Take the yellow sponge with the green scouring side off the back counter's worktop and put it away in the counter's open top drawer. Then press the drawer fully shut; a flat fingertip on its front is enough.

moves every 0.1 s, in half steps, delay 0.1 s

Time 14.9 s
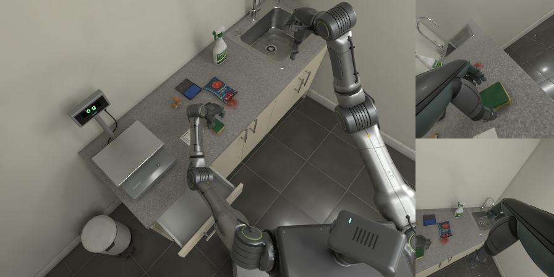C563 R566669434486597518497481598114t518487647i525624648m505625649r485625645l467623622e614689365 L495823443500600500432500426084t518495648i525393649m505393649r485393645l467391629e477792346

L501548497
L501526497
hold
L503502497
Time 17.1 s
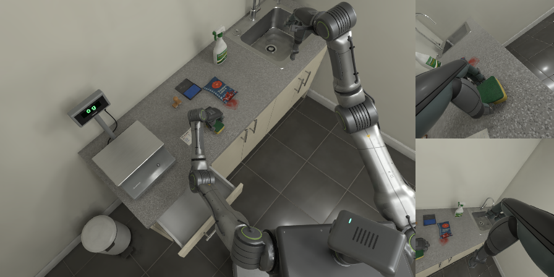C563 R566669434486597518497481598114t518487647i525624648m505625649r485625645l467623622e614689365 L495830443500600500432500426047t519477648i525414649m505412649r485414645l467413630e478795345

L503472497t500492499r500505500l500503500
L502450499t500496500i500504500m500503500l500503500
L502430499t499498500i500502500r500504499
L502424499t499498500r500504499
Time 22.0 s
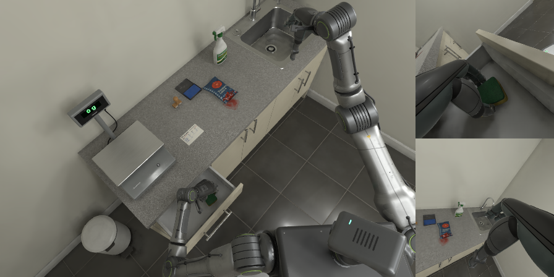C563 R566669434486597518497481598114t518487647i525624648m505625649r485625645l467623622e614689365 L483867349500600500420500439051t519482649i525414650m505414649r485417645l467417630e451815252

hold
Lt499495499m500501500
Lt499499499i500497499m500496500r500497500l500495501
Lt499505500i500489500m500489500r500487500l501488501
Lt499509500i500485500m500484500r501486500l500479500
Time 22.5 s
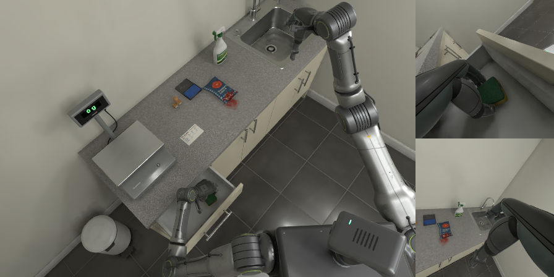C563 R566669434486597518497481598114t518487647i525624648m505625649r485625645l467623622e614689365 L483867349500600500420500439056t518484648i525411649m505411649r485414645l467414631e450815253

Lt500508500i500487500r501485499l501485499
Li500493500r500489499
Li500498500r500494500l500497499
Ll499495499
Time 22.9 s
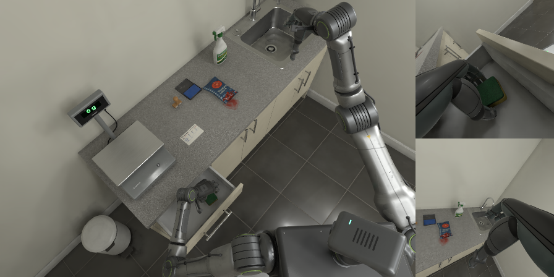C563 R566669434486597518497481598114t518487647i525624648m505625649r485625645l467623622e614689365 L483867349500600500420500439079t518492648i525396650m505397649r485396644l469399631e450815253

L502494499
L501476497501500502500t500499500l499498499
L498456496503496503500
L498442490511488506500
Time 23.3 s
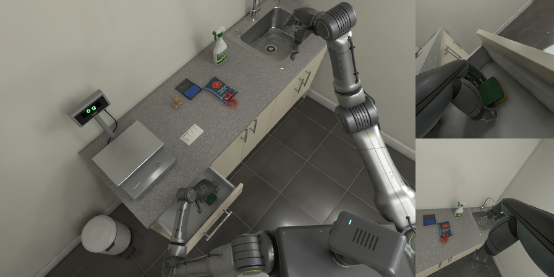C563 R566669434486597518497481598114t518487647i525624648m505625649r485625645l467623622e614689365 L483865349500600500420500439079t518493648i525396650m505397649r485396645l467394630e449813252

L499438483521480508500
L501448478530476508500
L504460474535476509500
L505470476538476507500
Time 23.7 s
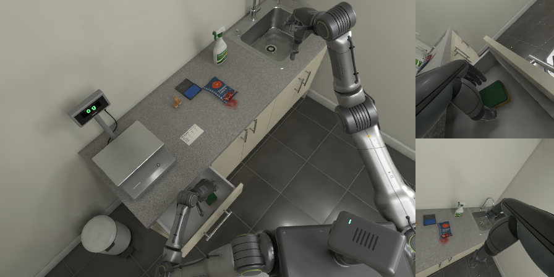C563 R566669434486597518497481598114t518487647i525624648m505625649r485625645l467623622e614689365 L482856347495599512428505431078t518492648i525396650m505397649r485396645l467394629e444806241

L505474476540476506500
L506474473540476502500
L504474470541478499500
L503470463544482496500
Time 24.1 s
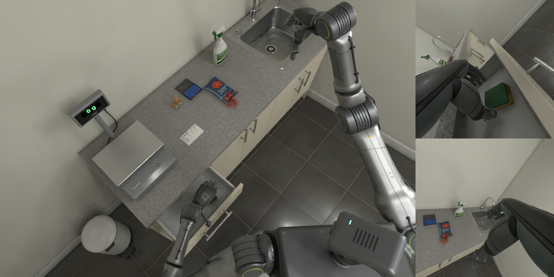C563 R566669434485597518497481598114t518487647i525624648m505625649r485625645l467623622e615689365 L482851344490594533438520424078t518492648i525396650m505397649r485396645l467394629e447803225

L503466457545484493500
L499460450543486489500
L497458449541488488500
L494464457533490490500
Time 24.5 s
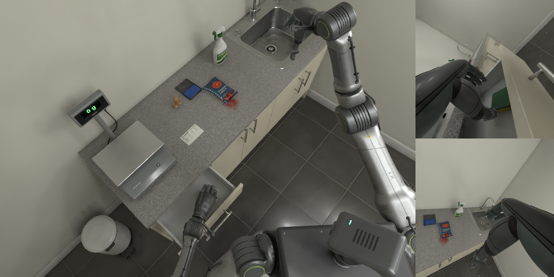C563 R566669434485597518497481598114t518487647i525624648m505625649r485625645l467623622e614689365 L482845338490583554447542426078t518492648i525396650m505397649r485396645l467394629e452796208

L494474468525492491500
L494480476517494494500
L495484478515494495500
L496484477514496496500
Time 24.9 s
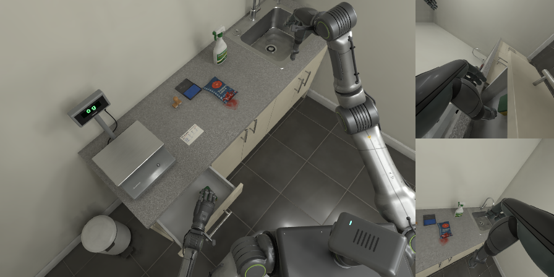C563 R566669434485597518497481598114t518487647i525624648m505625649r485625645l467623622e614689365 L481840333492575565453555431078t518492648i525396650m505397649r485396645l467394629e455792200

L496482477513496494500
L488474468519492494500
L480464454526484490500
L473460440534478487500
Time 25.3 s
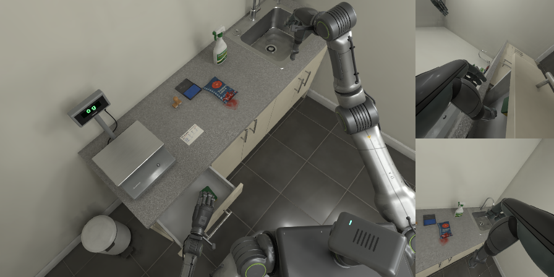C563 R566669434485597518497481598114t518487647i525624648m505625649r485625645l467623622e614689365 L480836329493569572457563435078t518492648i525396650m505397649r485396645l467394629e457788194

L471458430536476488500
L472462423538476487500
L477466418539474489500
L484474411539474489500
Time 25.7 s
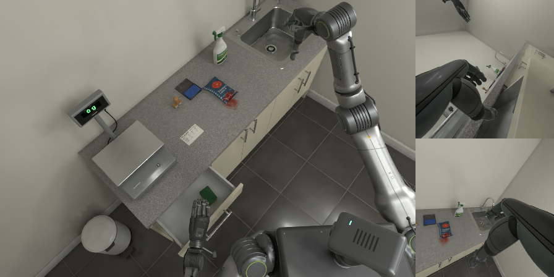C563 R566669434485597518497481598114t518487647i525624648m505625649r485625645l467623622e615689365 L474829318487554583471578445078t518492648i525396650m505397649r485396645l467394629e467783182

L495482406537474490500
L507496398537474490500
L521510394537476490500
L531534394535474486500
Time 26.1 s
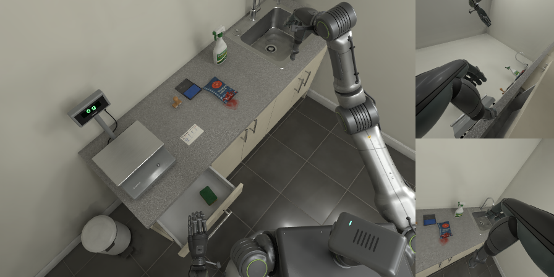C563 R566669434485597518497481598114t518487647i525624648m505625649r485625645l467623622e614689365 L472826302477535591484590460078t518492648i525396650m505397649r485396645l467394629e488786172

L537562398531472486500
L532588411525470482500
L526606427519468483500
L511618442510466482500
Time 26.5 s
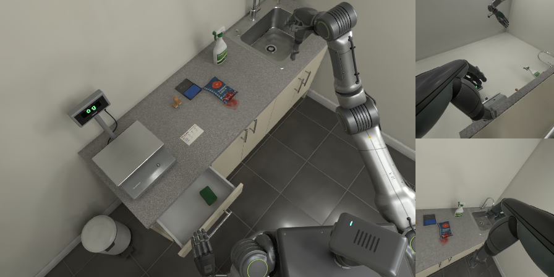C563 R566669434485597518497481598114t518487647i525624648m505625649r485625645l467623622e614689365 L477835286463521591497597476078t518492648i525396650m505397649r485396645l467394629e514796172

L501624453503464483500
L490624458499464483500
L481624463494464483500
L476620465491464484500
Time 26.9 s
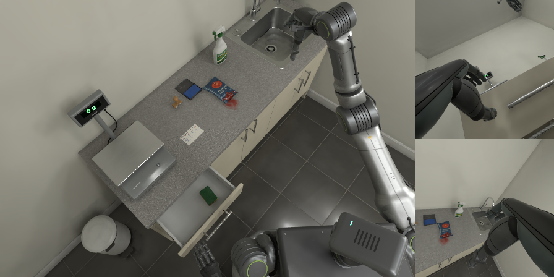C563 R566669434486597518497481598114t518487647i525624648m505625649r485625645l467623622e614689365 L475856277448523582511597480078t518492648i525396650m505397649r485396645l467394629e525807181

L472616467487464486500
L473598470487468491500
L476578476488474492500
L485550485491482495500
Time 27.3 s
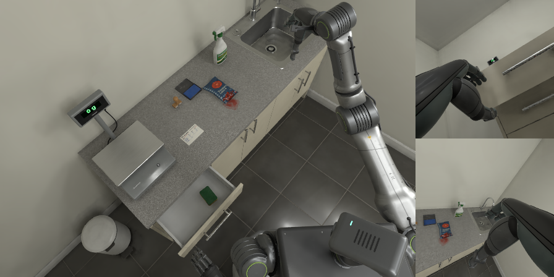C563 R566669434486597518497481598114t518487647i525624648m505625649r485625645l467623622e614689365 L470875271435531569522595478078t518492648i525396650m505397649r485396645l467394629e526814188

hold
hold
L501502497
hold
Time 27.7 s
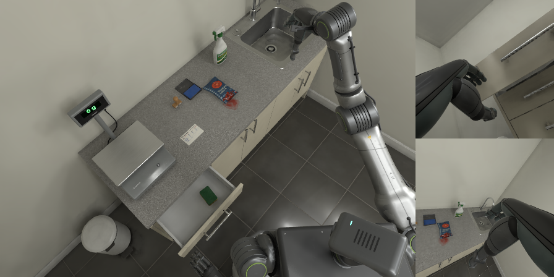C563 R566669434486597518497481598114t518487647i525624648m505625649r485625645l467623622e614689365 L468880269431534564525594477078t518492648i525396650m505397649r485396645l467394629e527816190

hold
hold
L489498509
L479498521
L468498532
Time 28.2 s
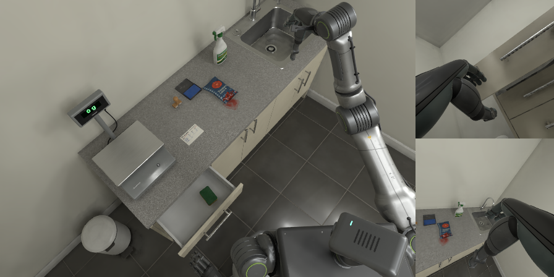C563 R566669434485597518497481598114t518487647i525624648m505625649r485625645l467623622e614689365 L466880271431534564525594477078t518492648i525396650m505397649r485396645l467394629e525816190

L465498533
L462498537
L459498540
L447500552
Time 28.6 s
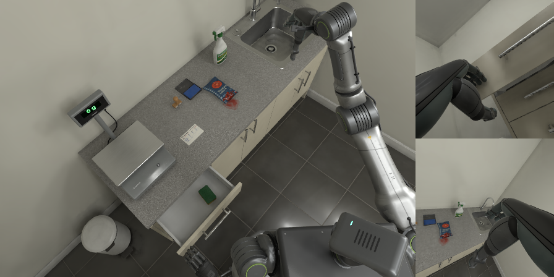C563 R566669434485597518497481598114t518487647i525624648m505625649r485625645l467623622e614689365 L460880277431534565524594477078t518492648i525397650m505397649r485396645l467394629e520818193

L436498562
L425500571
L420498575i500499500
L418498576i500498499
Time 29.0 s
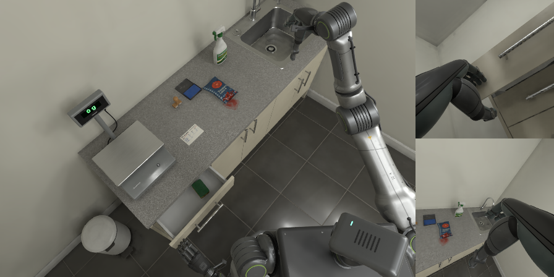C563 R566669434485597518497481598114t518487647i525624648m505625649r485625645l467623622e614689365 L449880288432534565524594477078t518492648i525397650m505397649r485396645l467394629e509822199

L419498578
L418498576
L418498576
L422498575i501499500
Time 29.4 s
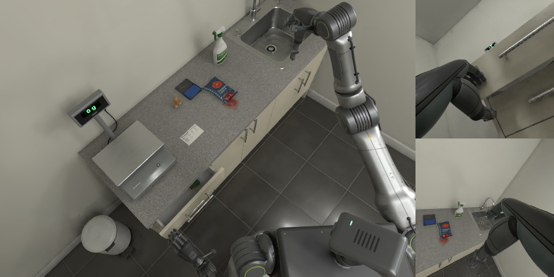C563 R566669434485597518497481598114t518487647i525624648m505625649r485625645l467623622e614689365 L435880301432534565524594477078t518492648i525397649m505397649r485396645l467394629e497825208

L426498570m500499500
L438498558
L452498545i501499501
L465498533m500499500
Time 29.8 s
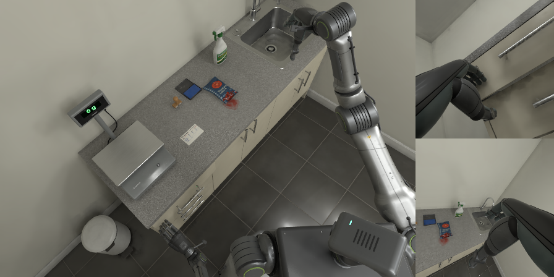C563 R565669434486597518497481598114t518487647i525624648m505625649r485625645l467623622e614689365 L424880311432534565525594477078t518492648i525396649m505396649r485396645l467394629e488827217

L472496526
L477496521
L479498521i500498500
L480498520
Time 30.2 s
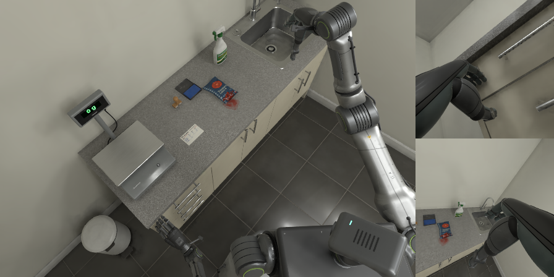C563 R566669434486597518497481598114t518487647i525624648m505625649r485625645l467623622e614689365 L419880316432534565525594477079t518492648i526396649m505396649r485396645l467394629e485827221

L481498517i499500500
L486498513
Li499500500
L489502509i499498500
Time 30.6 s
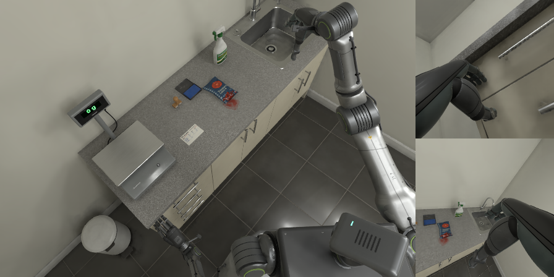C563 R566668433485597518497481598114t518487647i525624648m505625649r485625645l467623622e614689365 L418879317431532565523595478077t518492648i526399649m505397649r485396645l467394629e483828223

Li499497500m500499500
Li499496500
hold
L496502502
L507502492i499495501m500498501
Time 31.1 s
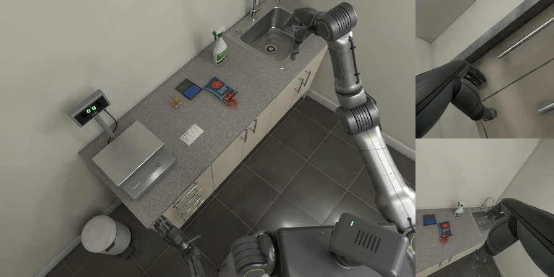C563 R566669434485597518497481598114t518487647i525624648m505625649r485625645l467623622e614689365 L418879317431532565523595478077t518492648i526399649m505397649r485396645l467394629e483828223

L524502476
L547500457i499496500
L565498440i500500499m500501500
L573496432i500502500
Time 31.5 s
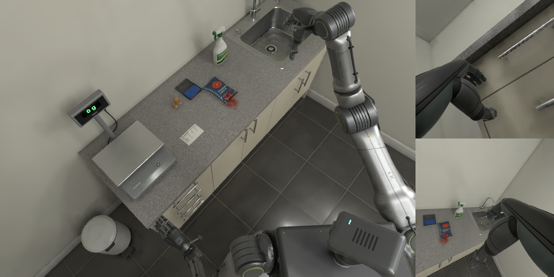C563 R565669435486597518497481598114t518487647i525624648m505625649r485625645l467623622e614689365 L422880313431534564525594477080t518492648i524394649m505395650r485396645l467394629e488827216

L565496440
L550498451
L533498470
L517500484
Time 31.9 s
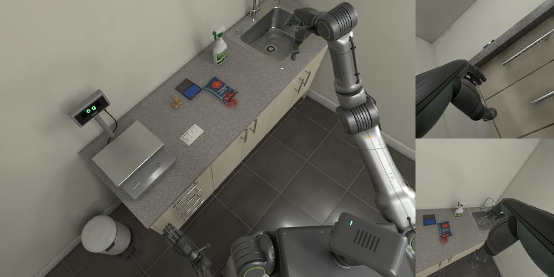C563 R566669434485597518497481598114t518487647i525624648m505625649r485625645l467623622e614689365 L432880303431534564525594476079t518492648i524396650m505396650r485396645l467394629e496825209

L508498494
hold
hold
hold
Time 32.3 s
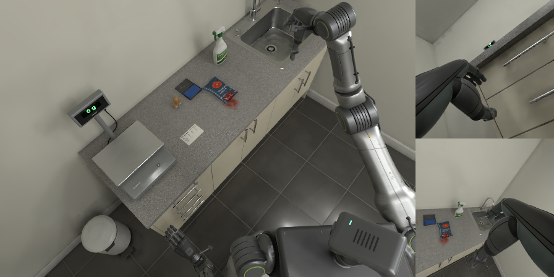C563 R565669434486597518497481598114t518487647i525624648m505625649r485625645l467623622e614689365 L434880302431534564525594476079t518492648i524396650m505396650r485396645l467394629e496825208

hold
hold
hold
hold
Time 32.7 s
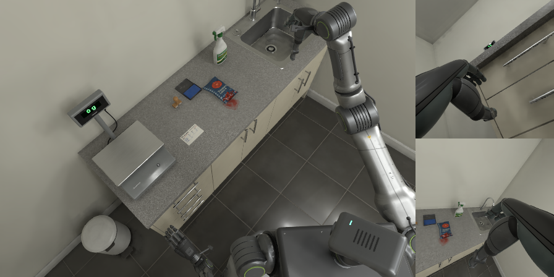C563 R566669434486597518497481598114t518487647i525624648m505625649r485625645l467623622e614689365 L434880302431534564525594477079t518492648i524396650m505396650r485396645l467394629e496825208

hold
hold
hold
hold
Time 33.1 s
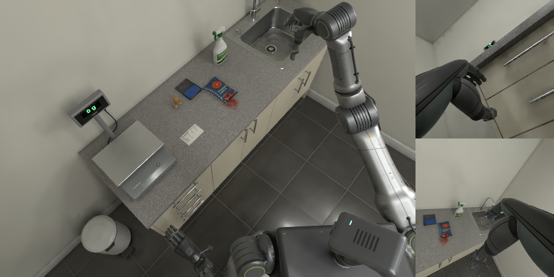C563 R566669434486597518497481598114t518487647i525624648m505625649r485625645l467623622e614689365 L434880302431534564525594477079t518492648i524396650m505396650r485396645l467394629e496825208

done
